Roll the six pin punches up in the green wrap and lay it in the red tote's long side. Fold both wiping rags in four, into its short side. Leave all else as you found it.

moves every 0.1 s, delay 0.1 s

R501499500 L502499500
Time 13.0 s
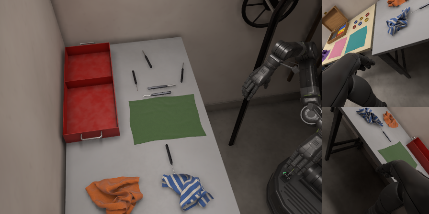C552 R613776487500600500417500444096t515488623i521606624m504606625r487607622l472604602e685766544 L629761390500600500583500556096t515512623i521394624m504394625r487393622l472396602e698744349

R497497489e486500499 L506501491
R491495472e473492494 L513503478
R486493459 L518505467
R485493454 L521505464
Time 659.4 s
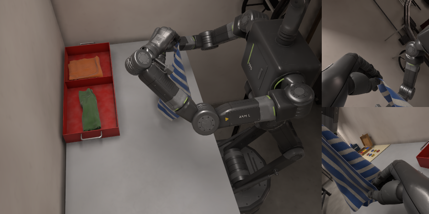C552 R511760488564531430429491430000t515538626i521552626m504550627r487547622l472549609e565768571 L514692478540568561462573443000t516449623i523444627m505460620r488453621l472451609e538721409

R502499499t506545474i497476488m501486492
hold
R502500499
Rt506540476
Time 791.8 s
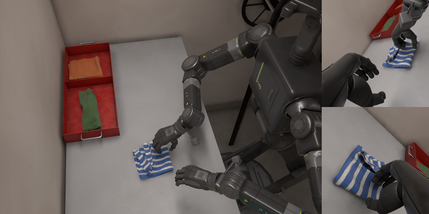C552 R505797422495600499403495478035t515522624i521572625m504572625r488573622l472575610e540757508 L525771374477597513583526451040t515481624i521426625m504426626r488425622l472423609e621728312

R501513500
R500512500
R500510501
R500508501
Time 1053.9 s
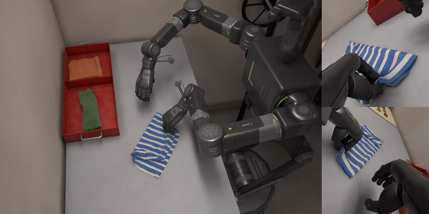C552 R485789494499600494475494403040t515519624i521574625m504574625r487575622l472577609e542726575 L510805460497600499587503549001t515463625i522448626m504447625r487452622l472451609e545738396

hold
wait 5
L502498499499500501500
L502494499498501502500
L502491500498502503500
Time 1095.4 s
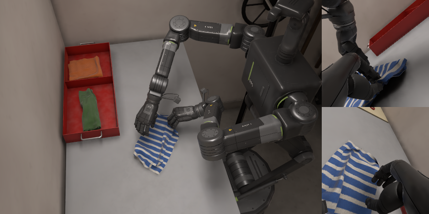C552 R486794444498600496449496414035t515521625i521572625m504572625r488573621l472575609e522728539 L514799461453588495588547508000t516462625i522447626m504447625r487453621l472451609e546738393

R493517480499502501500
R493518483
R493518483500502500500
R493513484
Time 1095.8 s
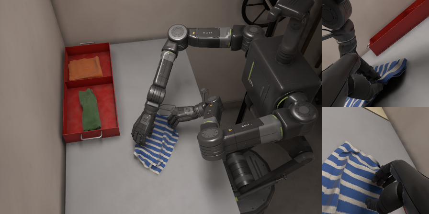C552 R482802436498600496447495415035t515521625i521572625m504572625r488573621l472575609e521733530 L514799461453588495588547508000t516462625i522447626m504447625r487453621l472451609e546738393

R494507486e499503483
R494502488500501501500
R494500490
R493499490
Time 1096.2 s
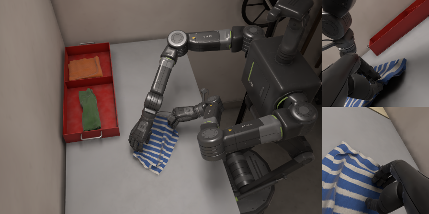C552 R479804431497600496446495416035t515521625i521572625m504572625r488573621l472575609e521734524 L514799461453588495588547508000t516462625i522447626m504447625r487453621l472451609e546738393

R494499490
R494499490499501500500
R494499490
R494499490
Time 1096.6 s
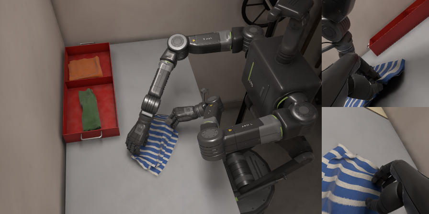C552 R476804427498600495445495417035t515521625i521571625m504572625r488573621l472575609e521735519 L514799461453588495588547508000t516462624i522447626m504447625r487453621l472451609e546738393

R494499490
R494499490500501501500 L501499500
R493499490
R494499490500501500500i500503501
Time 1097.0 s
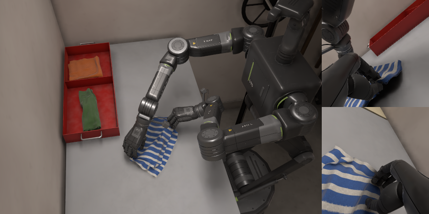C552 R473804423497600495444494417034t515521625i521569625m504572625r488573621l472575609e521737514 L514799461453588495588547508000t516462624i522447626m504447625r487453621l472451609e546738393

R494499490i500504501
R494499490i500501500
R494497490
R494493491
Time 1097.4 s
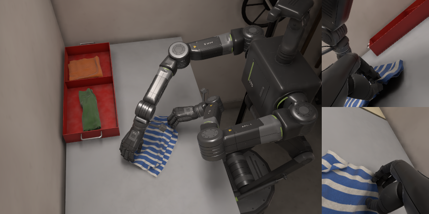C552 R470804420498600495444495417036t515521625i521572625m504572625r488573621l472575609e522738508 L514799461453588495588547508000t516462625i522447626m504447625r487453621l472451609e546738393

R495489491500499501500
R496486493500498501500
R498485494500498500500
R499489496500498500500
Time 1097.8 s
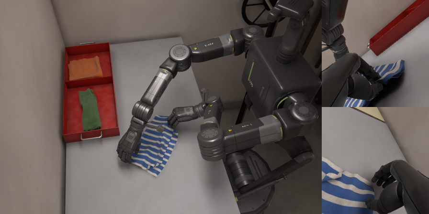C552 R468799416498600495446495416036t515521625i521572625m504572625r488573621l472575609e523737504 L514799461453588495588547508000t516462625i522447626m504447625r487453621l472451609e546738393

R500495499
hold
hold
hold
hold
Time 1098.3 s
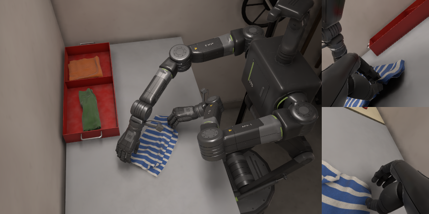C552 R468799416497600495447495416036t515521625i521572625m504572625r488573621l472575609e523737504 L514799461453588495588547508000t516462625i522447626m504447625r487453621l472451609e546738393

hold
R501499501
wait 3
R513497506500494500500e497495513
R525495511500488500500
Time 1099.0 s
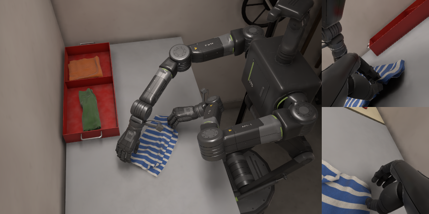C552 R469798417498600495449495414036t515521625i521572625m504572625r488573621l472575609e522736505 L514799461453588496588547508000t516462625i522447626m504447625r487453621l472451609e546738393

R531493516500485500500
R532493515500484500500
R530496513500484500500
R529500510500484500500
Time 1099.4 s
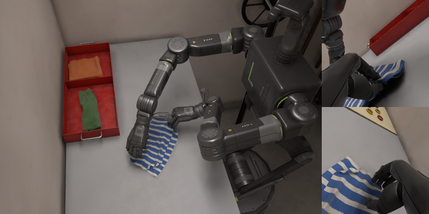C552 R482797422498600495469495405036t515521625i521572625m504572625r488573621l472575609e521735517 L514799461453588495588547508000t516462625i522447626m504447625r487453621l472451609e546738393

R527503507501483499500
R525506504501483499500
R522509500501486499500
R517510497501489500500
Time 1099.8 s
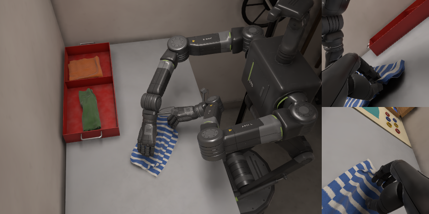C552 R491799424500600496490496401036t515521625i521572625m504572625r488573621l472575609e521739520 L514799461453588495588547508000t516462625i522447626m504447625r487453621l472451609e546738393

R511510493e501505490
R505510490e501504487
R502508488500499500500
R501506487
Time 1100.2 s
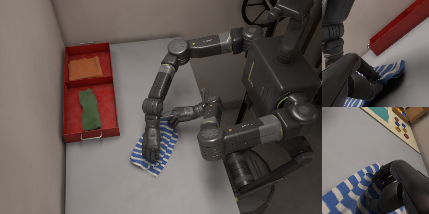C552 R494804420500600496496496400036t515521625i521572625m504572625r488573621l472575609e522741516 L514799461453588495588547508000t516462625i522447626m504447625r487453621l472451609e546738393

R501502487500500500500
R501500488
R501499488
R501499488
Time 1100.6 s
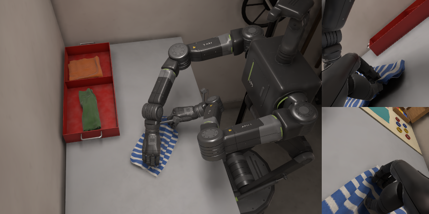C552 R494804415500600496496496400036t515521625i521572625m504572625r488573621l472575609e523742511 L514799461453588495588547508000t516462625i522447626m504447625r487453621l472451609e546738393

R502499488
R501498488
R501498488
R501499489
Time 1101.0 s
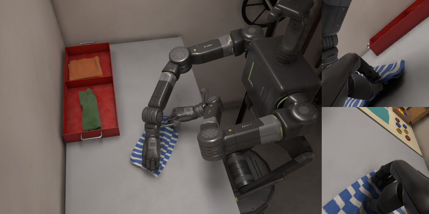C552 R494804410500600496496496400036t515521625i521572625m504572625r488573621l472575609e524743505 L514799461453588495588547508000t516462625i522447626m504447625r487453621l472451609e546738393

R501499489
R501499488
R501499488
R502499488
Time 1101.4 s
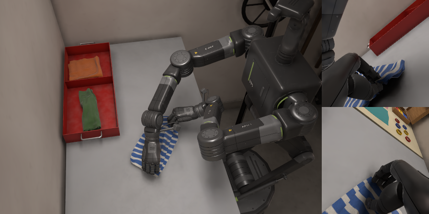C552 R494804405500600497496497400036t515521625i521572625m504572625r488573621l472575609e525743500 L514799461453588495588547508000t516462625i522447626m504447625r487453621l472451609e546738393

R501499488
R501499488
R501499489
R502498489
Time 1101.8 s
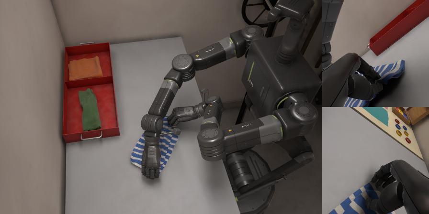C552 R494804400500600496496496400036t515521625i521572625m504572625r488573621l472575609e527744494 L514799461453588495588547508000t516462625i522447626m504447625r487453621l472451609e546738393

R501497489
R501495489
R501490490499500500500
R501486492e501491493
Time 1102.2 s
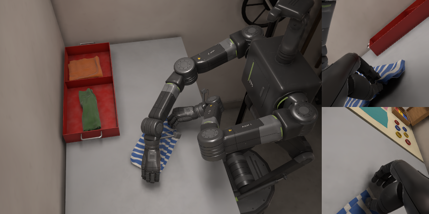C552 R494803396500600496496496400036t515521625i521572625m504572625r488573621l472575609e529743489 L514799461453588495588547508000t516462625i522447626m504447625r487453621l472451609e546738393

R501483494
R501483496499500501500
R501489498
R500495500
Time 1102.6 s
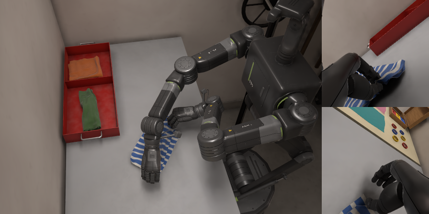C552 R494797394500600495496495400036t515521625i521572625m504572625r488573621l472575609e528740488 L514799461453588496588547508000t516462625i522447626m504447625r487453621l472451609e546738393

hold
hold
R494495518500504500500t500499500i500501500m500502501r500502500l500501500
R487491536500508500500
R482488548500510500500e481488551
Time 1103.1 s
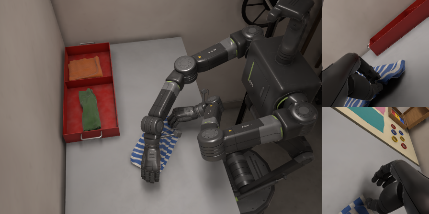C552 R492796397499600495492495400037t515521625i521573625m504573625r488573621l472575609e525738496 L514799460453588496588547508000t516462625i522447626m504447625r487453621l472451609e546738393

R484488547499509499500e486487548
R484488545500509500500
R484488545500510500500
R485490545500510500500
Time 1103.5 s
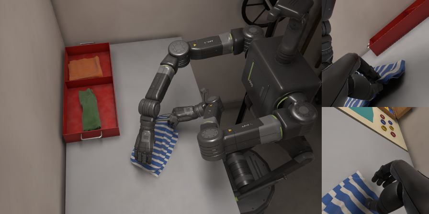C552 R485792416498600495479494402038t515520625i521573625m504574626r488574621l472576609e521733515 L514799461453588495588547508000t516462625i522447626m504447625r487453621l472451609e546738393

R487491547500510499500
R491492548501508499500e501490542
R496494548501506500500e504490544
R500497548500505500500e506493544
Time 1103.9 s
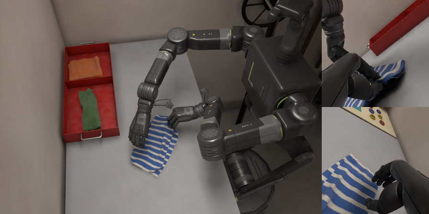C552 R481789436498600495467495406038t515520625i521573625m504574626r488574621l472576609e521729533 L514799461453588495588547508000t516462625i522447626m504447625r487453621l472451609e546738393

R504499548500505500500e509495545
R506501549501505500500
R508501547501504500500
R510503540501503499500
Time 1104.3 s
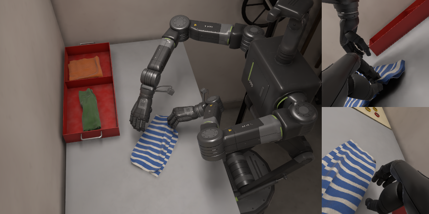C552 R482789455497600495460494408038t515520625i521573625m504574626r488574621l472576609e526728551 L514799461453588495588547508000t516462625i522447626m504447625r487453621l472451609e546738393

R512505532501503499500
R514508526
R515509524501502499500
R516510524
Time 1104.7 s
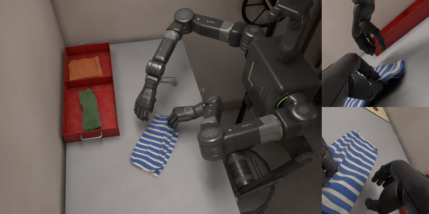C552 R487792469498600496457495410038t515520625i521573625m504574626r488574621l472576609e532729562 L514799461453588495588547508000t516462625i522447626m504447625r487453621l472451609e546738393

R515509522501501500500
R511505514501501500500e508498512
hold
hold
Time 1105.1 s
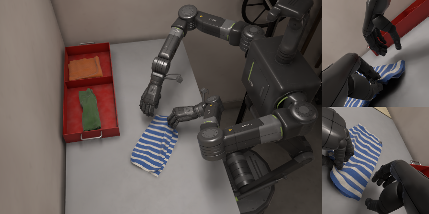C552 R492795476498600497455496411038t515520625i521573625m504574626r488574621l472576609e536729568 L514799461453588495588547508000t516462625i522447626m504447625r487453621l472451609e546738393

hold
hold
hold
R504504497
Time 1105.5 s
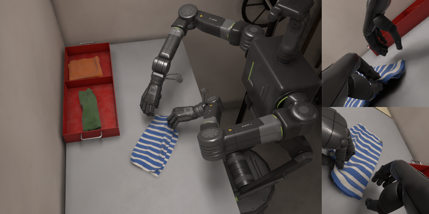C552 R492795476499600497455497411038t515520625i521573625m504574626r488574621l472576609e536729567 L514799461453588495588547508000t516462625i522447626m504447625r487453621l472451609e546738393

R508509494500501500500
R510513492
R508512494500501500500
R506511496500501500500
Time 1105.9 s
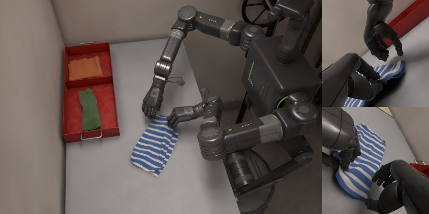C552 R495800474499600497454497411038t515520625i521573625m504574626r488574621l472576609e535731566 L514799461453588495588547508000t516462625i522447626m504447625r487453621l472451609e546738393

R503509498
R502508499
R501508499
R501508499
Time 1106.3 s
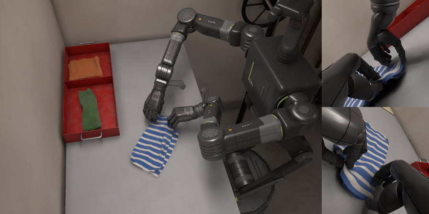C552 R495803473499600497454497411038t515520625i521573625m504574626r488574621l472576609e535733566 L514799461453588495588547508000t516462625i522447626m504447625r487453621l472451609e546738393

R501508499
hold
hold
hold
Rt500506500i500495500m500494500r500496500l500494500
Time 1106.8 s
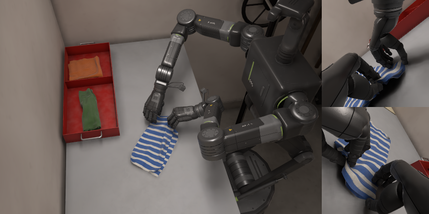C552 R495805473499600497454497411038t515520625i521573625m504574626r488574621l472576609e534734565 L514799461453588495588547508000t516462625i522447626m504447625r487453621l472451609e546738393

hold
Ri500495500m500494500r500496500
Rt500506500i500495500m500494500r500496500l500495500
Rt500506500i500495500m500494500r500496500l500495500
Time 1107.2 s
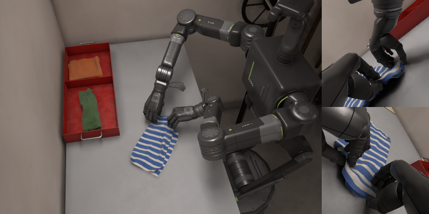C552 R495805473499600497454497411028t515524625i521567625m504566626r488570621l472569609e534734565 L514799461453588495588547508000t516462625i522447626m504447625r487453621l472451609e546738393

Ri500495500m500494500r500496500l500495500
Rt500507500i500494500m500494500r500496500l500495500
Rt500507500i500495500m500494500r500496500l500495500
Rt500507499i500494500m500494499r500496500l500495500
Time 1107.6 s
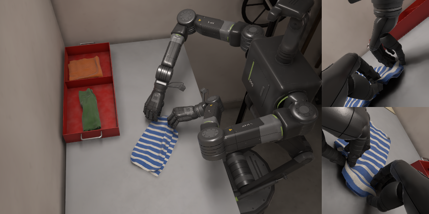C552 R495805473499600497454497411015t515529625i521561626m504559626r488565621l472562609e534734565 L514799461453588495588547508000t516462625i522447626m504447625r487453621l472451609e546738393

Rt500508499i500494500m500493499r500496500l501495500
Rt500508499i500494499m500494499r500496500l501495500
Ri500493500m500494500r500496500l500495500
Rt500507500i500494500m500494500r500496500l500495500
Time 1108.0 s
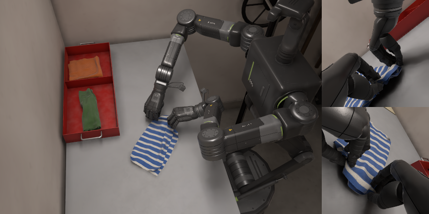C552 R495805473499600497454496411004t515535625i521554626m504553626r488560621l473556609e534734565 L514799461453588495588547508000t516462625i522447626m504447625r487453621l472451609e546738393

Rt500507499i500494499m500494499r500496500l500495500
Rt500511497i500493498m501496498r500493500l500494500
Rt502528489i498484494m501491496r500490500
Rt504541479i497476489m502488494
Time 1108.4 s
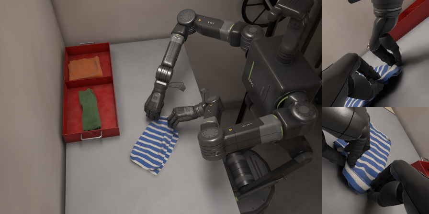C552 R495805473499600497454496411001t516536626i520552626m504551626r488552622l472550609e535734565 L514799461453588495588547508000t516462624i522447626m504447625r487453621l472451609e546738393

Rt506545475i498474487m501486493
Rm500486492
hold
hold
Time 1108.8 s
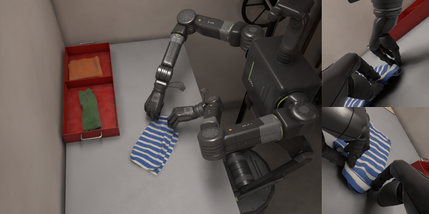C552 R495805473499600497454496411000t517536625i521551626m507551627r488547621l472549609e535734565 L514799461453588495588547508000t516462625i522447626m504447625r487453621l472451609e546738393

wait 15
R501497500499500500500 L501497499
R500493500498500501500 L500495498
R499489500497501501500 L500493498
R499487499496501501500 L501493498
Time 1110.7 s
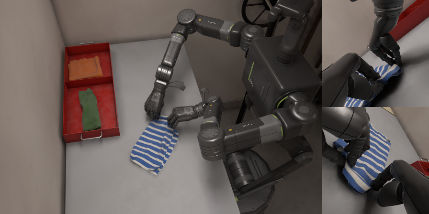C552 R495804473498600495454494411000t517536625i521551626m506551627r488547621l472549609e535734566 L513798461453588495588547508000t516462625i522447626m504447625r487453621l472451609e546737393

R500487499496500501500 L501493498
R500488499497500501500m499485492 L501493498500499500500
R499488499497500501500 L500493498
R499488499497501501500e502494504 L500494498
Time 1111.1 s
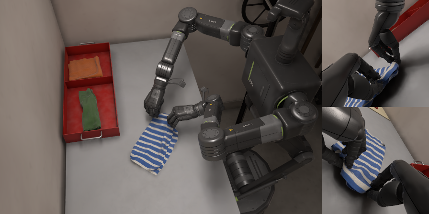C552 R494799473497599490453490412000t517536625i521551626m504551627r488547621l472549609e537733568 L513796460454588495588547509000t516462624i522447626m504447625r487453621l472451609e546736392

R499488499497501501500t505545475 L500494498
R500488499497500501500i496473486 L501494498
R500488499496500500500 L501493498500499501500
R500488499497500501500m503486492 L501494498
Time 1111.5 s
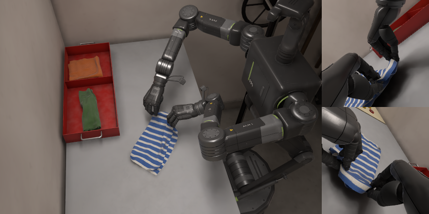C552 R494795473495599485453485413000t517537625i522552626m502550626r488547621l472549609e538731570 L513794460453588495588547509000t516462624i522447626m504447625r487453621l472451609e546735391

R500492500 L501495499
R500496500499500500500
hold
R501499499500500500500
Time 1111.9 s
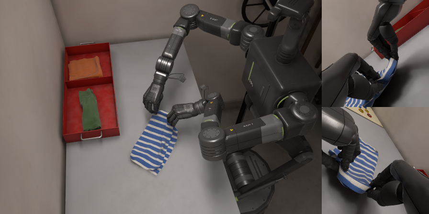C552 R493792473495598483453482413000t518538625i522552626m503550626r488547621l472549609e538731571 L513792459453588495588547510000t516462624i522447626m504447625r487453621l472451609e546735391

hold
hold
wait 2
R501499499 L502500498
hold
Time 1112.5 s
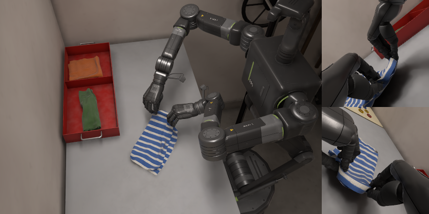C552 R493792472495598483453483413000t518538625i522552626m503550626r488547621l472549609e538731570 L513792459453588494588547509000t516462624i522447626m504447625r487453621l472451609e546735391

hold
R501499499
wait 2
R499486498498502501500 L499487496500501501500
R497474496497503502500 L496474494500502501500e501481489
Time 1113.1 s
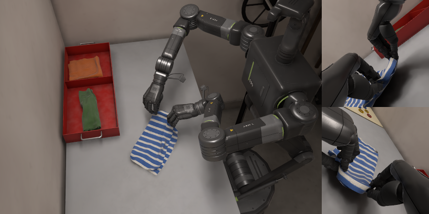C552 R493792472495598483453483413000t518538625i522552626m503550626r488547621l472549609e538731571 L513792459453588494588547509000t516462624i522447626m504447625r487453621l472451609e546734390

R495467495496503503500 L494467492501503502500e502474486
R496467494496503503500 L495467492500503502500e503475485
R496468495496503503500 L495468491500503502500e505478485
R496468495496503503500 L494467492500503502500e506478485
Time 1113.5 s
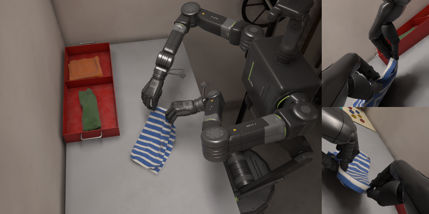C552 R491780470490597478450476417000t517538625i522552626m503550626r488547621l472549609e539727572 L510780456451587496587550506000t516462624i522447626m504447625r487453621l472451609e547724384

R496468495496503503500 L494468492500503503500e506477485
R495468495496503503500e501491501 L495468493500503503500e506479487
R495468495496503502500e501490501 L495468492500503502500e508480484
R496467495495504502500e501489500 L495467492500503502500e509480483
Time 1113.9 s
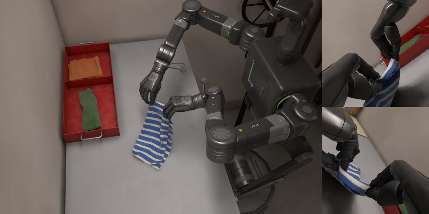C552 R488767468485595473448469421000t517538625i522552626m503550626r488547621l472549609e539723572 L507767454447585499585553503000t516462624i522447626m504447625r487453621l472451609e550715378

R496469495496504503500m502485492 L495469491500503502500e510481485
R496468495496503503500 L495469492500503503500e511480485
R496467495496503503500 L494468492500503503500
R496469495496503503500 L495468492500503502500
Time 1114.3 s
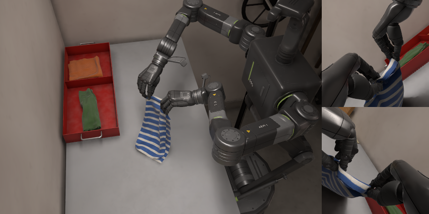C552 R486755466481593468445463425000t518538625i522552626m504551627r488547621l472549609e539721572 L504755451445583501583555499000t516462624i522447626m504447625r487453621l472451609e554708372

R496467495496503503500 L495466492500503502500
R496469495496503503500 L495468492500503503500e513483487
R496468495495504503500 L495468492500503503500
R496468495496504503500 L495468492500503502500
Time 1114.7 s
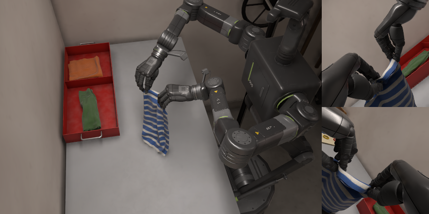C552 R484742465475590464444456430000t518538625i523552626m504551627r488547621l472549609e539717571 L501742448442582503581558496000t516462624i522447627m504447625r487453621l472451609e559701367

R496469495496503502500 L495468492501503502500
R495469495496503503500 L494468492501503503500e513489489
R493469498495503503500 L491469493500503503500e512487492
R491470500496504503500 L489471497500504502500e509488496
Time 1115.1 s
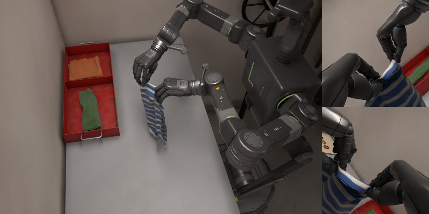C552 R481729463470587460442450435000t517538625i523552626m504551627r488547621l472549609e538714570 L498729445440580506579560493000t516462624i522447627m504447625r487453621l472451609e564696363

R488475505496505503500 L486475501500504502500
R486481508497505503500 L484480505500504502500
R484487511498505502500 L482486508500504501500
R483488512498505502500 L481488510500504501500
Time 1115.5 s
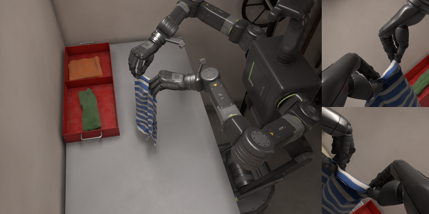C552 R476720465465583458440445442000t517538625i523552626m504551627r488547621l472549609e538712570 L492720447439578509578562488000t516462624i522447627m504447625r487453621l472451609e564694364

R483489513498505503500 L481490510500504501500
R484490513498505503500 L481490510500505501500
R484490513499506502500e502497502 L480490510501504501500
R483490513499506502500e502497502 L480490510501504501500
